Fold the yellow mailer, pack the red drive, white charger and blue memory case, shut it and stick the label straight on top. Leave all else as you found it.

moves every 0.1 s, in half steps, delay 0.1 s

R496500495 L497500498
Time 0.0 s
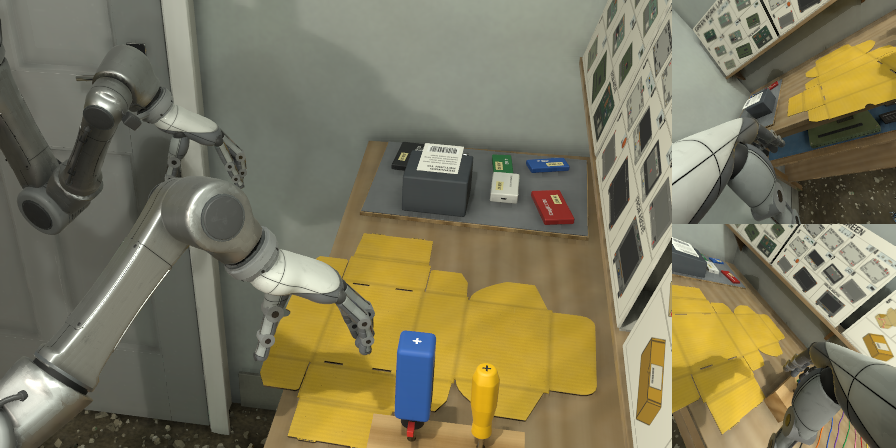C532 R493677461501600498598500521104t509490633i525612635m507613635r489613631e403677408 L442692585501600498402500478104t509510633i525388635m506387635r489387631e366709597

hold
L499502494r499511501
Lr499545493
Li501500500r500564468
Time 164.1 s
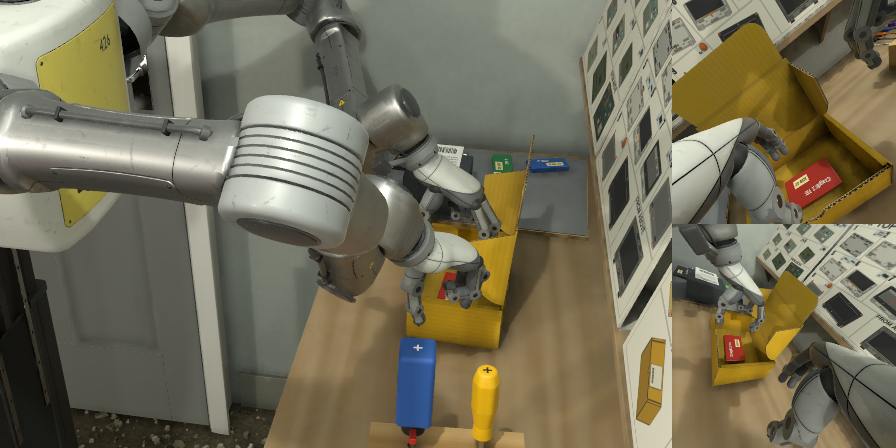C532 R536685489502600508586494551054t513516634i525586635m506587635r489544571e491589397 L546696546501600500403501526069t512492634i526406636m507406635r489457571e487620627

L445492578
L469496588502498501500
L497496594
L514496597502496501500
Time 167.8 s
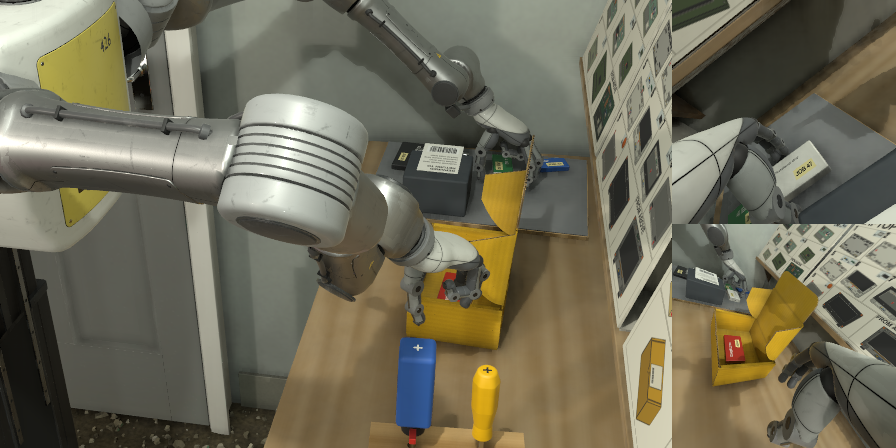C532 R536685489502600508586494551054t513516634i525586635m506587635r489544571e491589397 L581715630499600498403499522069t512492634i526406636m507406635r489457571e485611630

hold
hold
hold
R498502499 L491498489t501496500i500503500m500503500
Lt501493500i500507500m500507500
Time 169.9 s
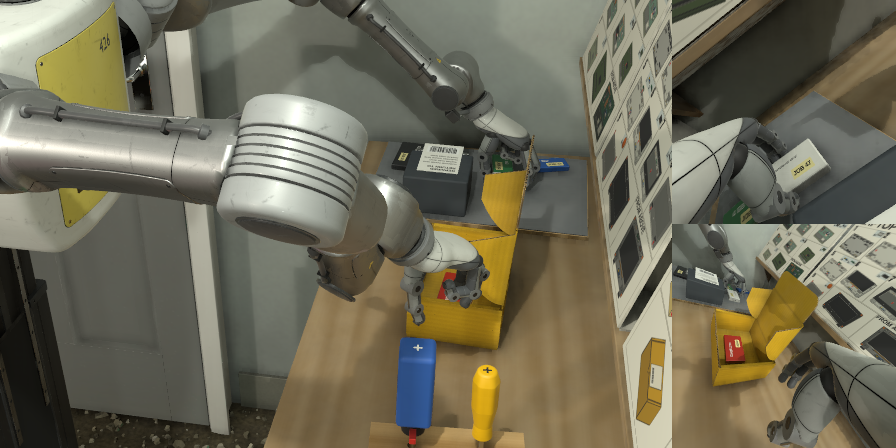C532 R536685489502600508586494551054t513516634i525586635m506587635r489544571e491589397 L581716630500600498402500522046t514479634i526417636m507417635r489456563e486612630

L489488488t500485497
L489470488t501481496i499510498m500510498r500499498
L491442489t501476495i499512498m499511497r500498499
L492416490t502472493i499514497m499513496e485464512
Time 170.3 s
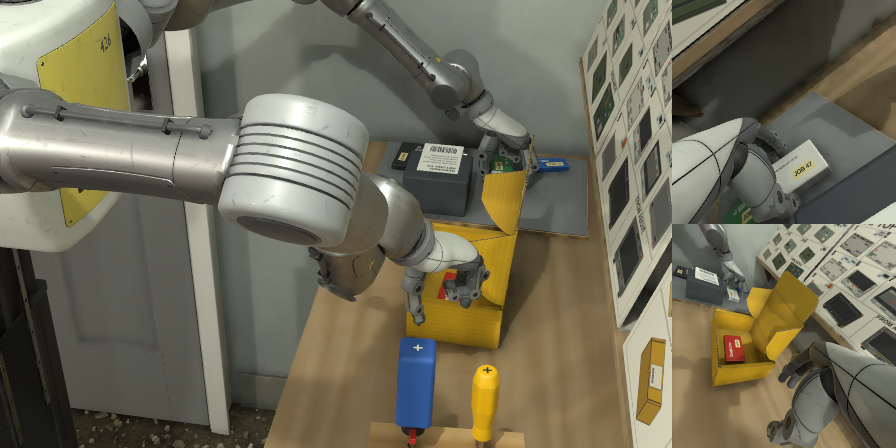C532 R536685490502600508586494551054t513516634i525586635m506587635r489544571e491589397 L581715630499600498402500522047t513480634i526417636m507417636r489455560e485610630

L491398489t502470492i498515497m499514496e484458513
L485398483t502470492e478456514
L476412474t502470492
L459442458502498501500t502470492m500514496
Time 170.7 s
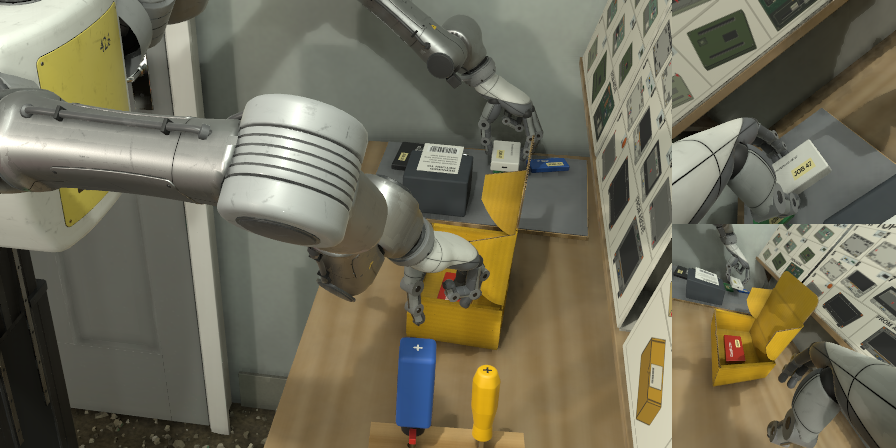C532 R536685489502600508586494551054t513516634i525586635m506587635r489544571e491589397 L581697630500600499402500522046t514480634i526418636m507418635r489453560e480598634

L438478439t502471492
L423500424502498501500t502471493i499515497
L418508418t501472493m499513496
L418508418t501473494i499514498m499513497
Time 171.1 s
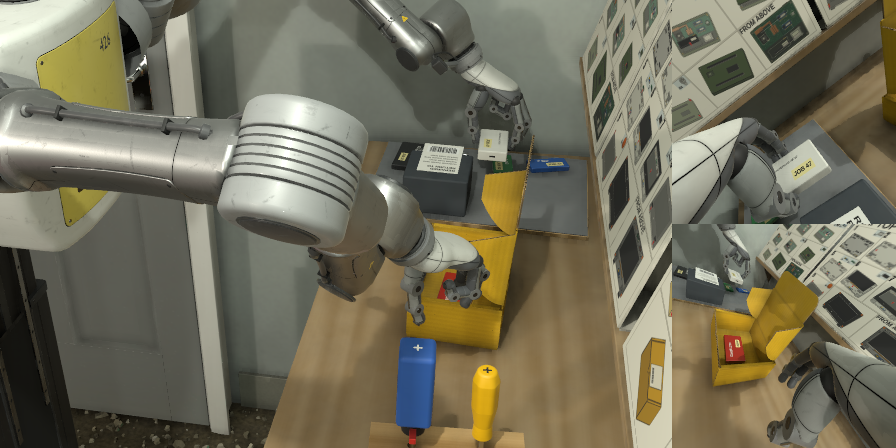C532 R536685489502600508586494551054t513516634i525586635m506587635r489544571e491589397 L571689620500600500402500520046t514480634i526418636m507418635r489453560e470593639

L418510418497500501500t501474494i499513498m499512497
L421510417t501475494
L419510416t501476495i499512498m500511497
L425510415499502502500t501477495
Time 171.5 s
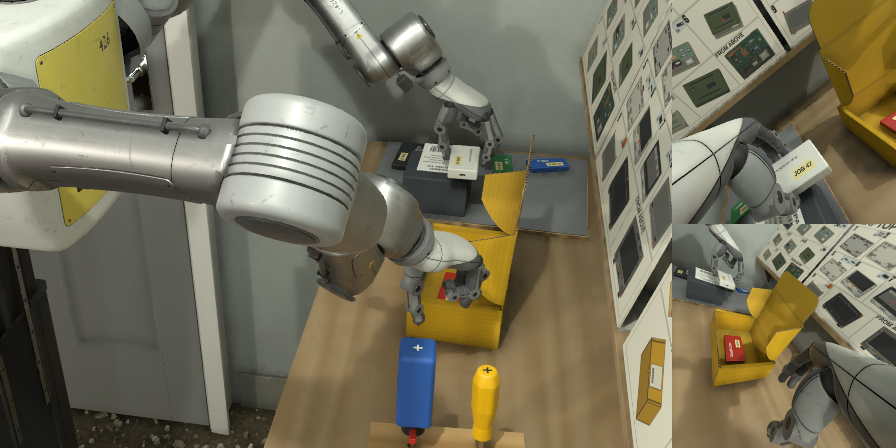C532 R536685489502600508586494551054t513516634i525586635m506587635r489544571e491589397 L556690604501600501402501520046t514480634i526417636m507418635r489453560e462594643

L434510412t501476495
L447512406499504502500t501476494e515514496
L460512398499506502500t501475494i499513497m499512497e528524490
L470510395t501474494e537532484
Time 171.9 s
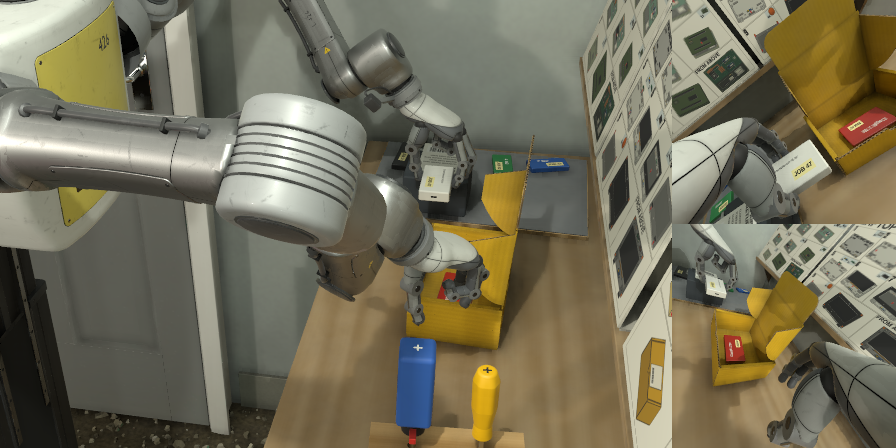C532 R536685489502600508586494551054t513516634i525586635m506587635r489544571e491589397 L543691587501600500402501521046t514480634i526417636m507418635r489453560e462597644

L471510393499504502500t501472493i498514497m499513496
L477510395499504502500t501471492i498515497m500514496
L487508397499506502500t502470492
L510508403t502469492i499516497
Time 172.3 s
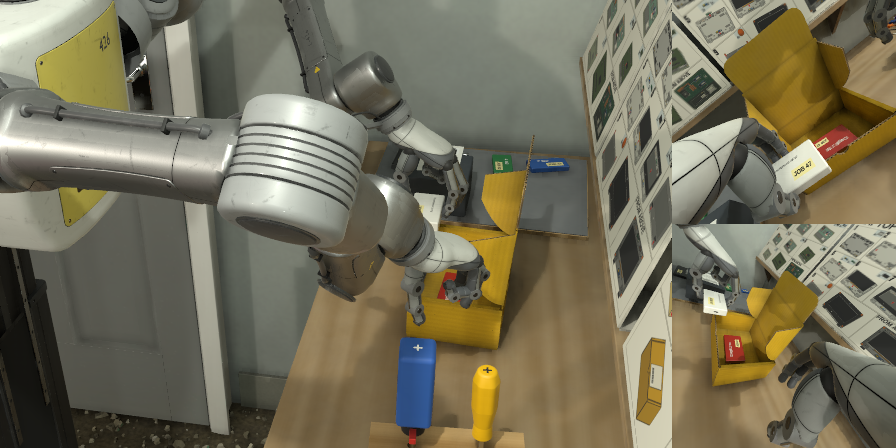C532 R536685489502600508586494551054t513516634i525586635m506587635r489544571e491589397 L538693566500600500403500524046t514480634i526418635m507418635r489453560e472606639

L541506412t502469492
L555518429t501470492i498515497
L554534452t501471493e539528464
L540558476501500498500t501473494i498514498m499513497e520532477
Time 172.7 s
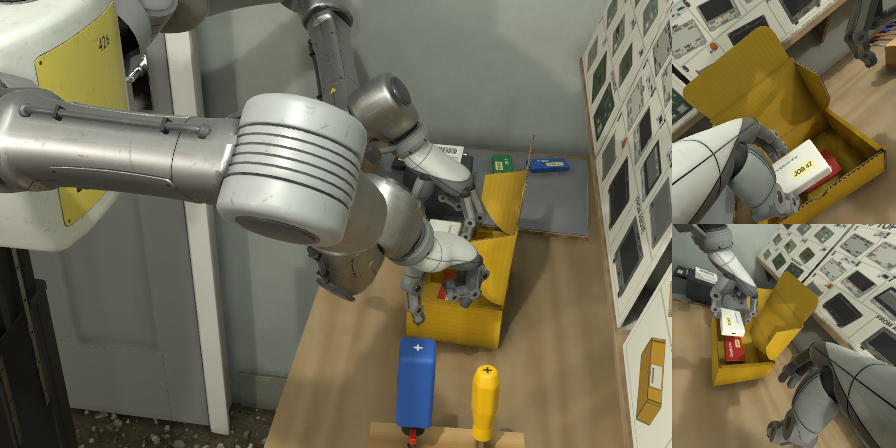C532 R536685489502600508586494551054t513516634i525586635m506587635r489544571e491589397 L544695548499600500403500526046t514480634i526418635m507418635r489453560e486616629

L521578495t501473494m499512497e503542488
L504582505t501474494i499513498e489546498
L498566506t501475494e486534503
L496542502t501475494
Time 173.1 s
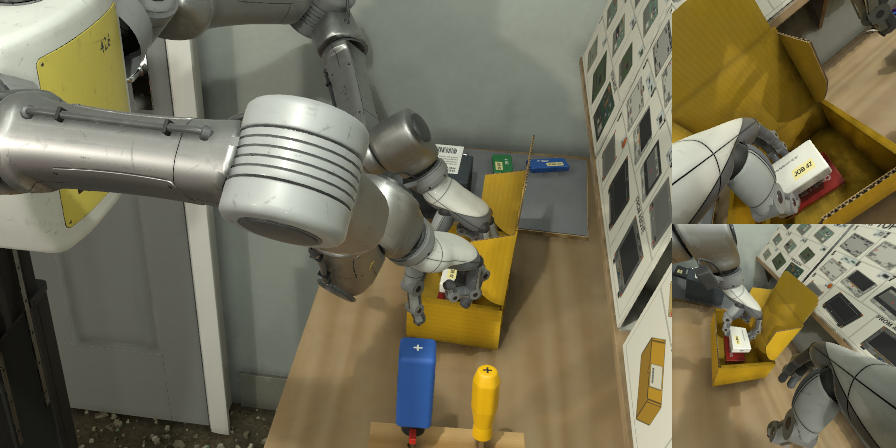C532 R536685489502600508586494551054t513516634i525586635m506587635r489544571e491589397 L551709545499600500403499526046t514480634i526418636m507418635r489453560e490626624

L497524498t501476494m499511497
L497510498t501475494
Lt501474494m500512497
L497504501t501473494
